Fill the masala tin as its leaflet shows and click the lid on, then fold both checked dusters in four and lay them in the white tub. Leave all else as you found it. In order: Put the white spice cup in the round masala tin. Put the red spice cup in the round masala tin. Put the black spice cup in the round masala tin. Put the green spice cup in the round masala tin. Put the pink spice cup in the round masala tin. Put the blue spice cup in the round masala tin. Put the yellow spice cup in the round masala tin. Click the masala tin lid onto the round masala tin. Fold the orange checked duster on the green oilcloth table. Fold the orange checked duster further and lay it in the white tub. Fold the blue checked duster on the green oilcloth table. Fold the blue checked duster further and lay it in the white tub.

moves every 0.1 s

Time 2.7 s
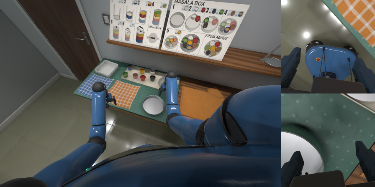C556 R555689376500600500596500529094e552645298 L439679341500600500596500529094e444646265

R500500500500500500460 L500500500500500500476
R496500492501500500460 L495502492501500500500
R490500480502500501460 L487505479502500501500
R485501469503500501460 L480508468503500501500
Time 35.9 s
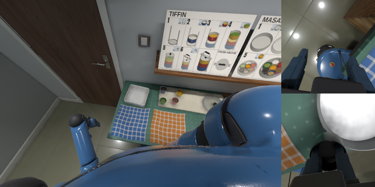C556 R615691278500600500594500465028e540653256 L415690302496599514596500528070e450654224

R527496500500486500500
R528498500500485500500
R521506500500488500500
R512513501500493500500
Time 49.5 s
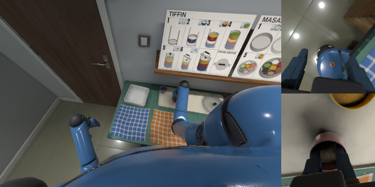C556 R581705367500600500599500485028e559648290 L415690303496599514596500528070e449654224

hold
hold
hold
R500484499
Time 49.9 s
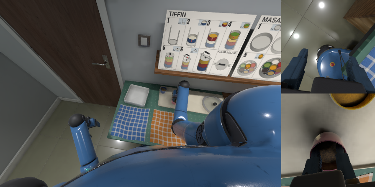C556 R581704367500600500599500485028e559648290 L415690302496599514596500528070e449654224

R503469496
R512467486
R521475473
R527486464
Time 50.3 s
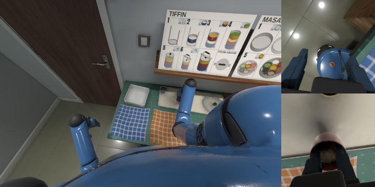C556 R588692359500600501599500485028e560649286 L415690302496599514596500528070e449654224

R530495460
R531499459
R531500459
R531501459
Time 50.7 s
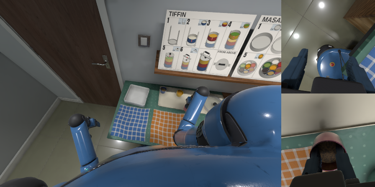C556 R600691343500600501599501485028e560652276 L415690302496599514596500528070e449654224

R531501459
R531500458499500500500
R532500458
R532500459
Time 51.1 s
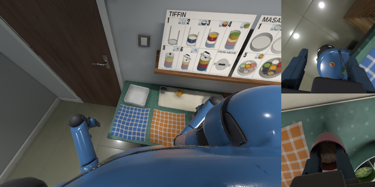C556 R615692322499600501599501485028e560653269 L415690303496599514596500528070e449654224

R532500459
R531500459
R531500459
R532500459
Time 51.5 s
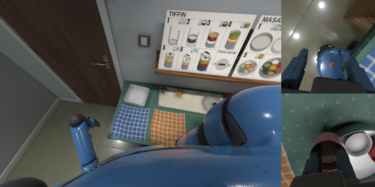C556 R629692304499600501599501485028e561653266 L415690302496599514596500528070e449654224

R532500459
R532500458
R532500458
R532499460
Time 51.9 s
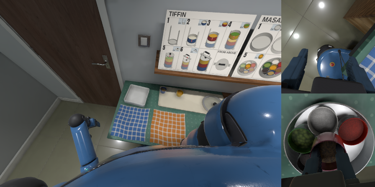C556 R641692289499600501599501485028e567652265 L415690302496599514596500528070e449654224

R530500462
R524500470
R517499479
R509499488
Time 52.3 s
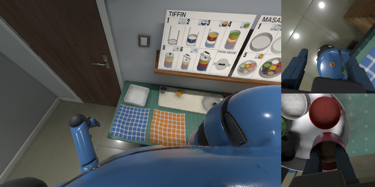C556 R652692275499600501599501485028e575650263 L415690303496599514596500528070e449654224

hold
hold
hold
hold
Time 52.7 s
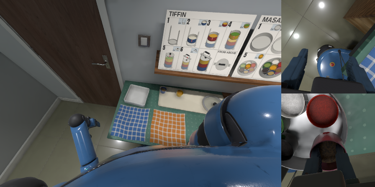C556 R652692274500600500599500485028e575650263 L415690302496599514596500528070e449654224

R500509500
R500518500
R500521500
R500520501
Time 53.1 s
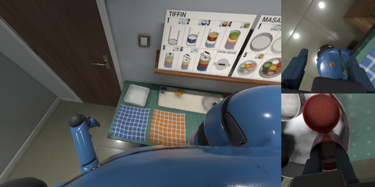C556 R652699274499600500599501485028e574650263 L415690302496599514596500528070e449654224

R500519501
R500517500
R500510499
hold
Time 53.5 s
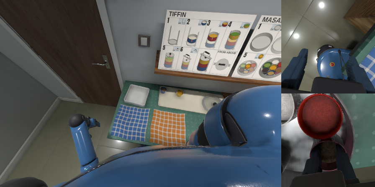C556 R653705274500600500599500485028e574651263 L415690303496599514596500528070e449654224

R500501500500500500490
R500501500500500500490
R500501500500500500490
hold
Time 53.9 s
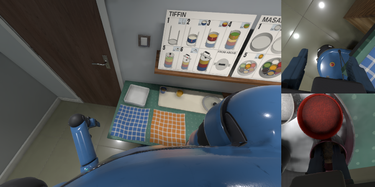C556 R653705274500600500599500485018e574651263 L415690302496599514596500528070e449654224

R500500500500500500497
hold
hold
hold
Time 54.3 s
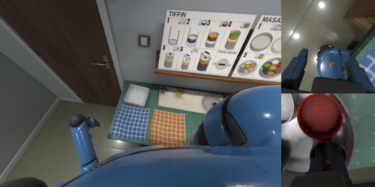C556 R653705274500600500599500485015e574651263 L415690302496599514596500528070e449654224

R500499500
hold
R500499500
hold
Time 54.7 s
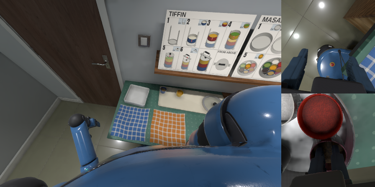C556 R652705274500600500599500485015e574651263 L415690302496599514596500528070e449654224

hold
hold
R499483501
R496468505
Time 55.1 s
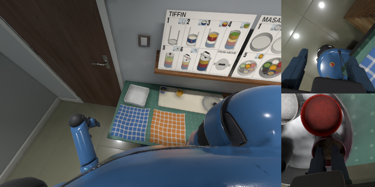C556 R652700275500600500599500485015e573651263 L415690302496599514596500528070e449654224

R485474519
R474487534
R469495542
R467499544
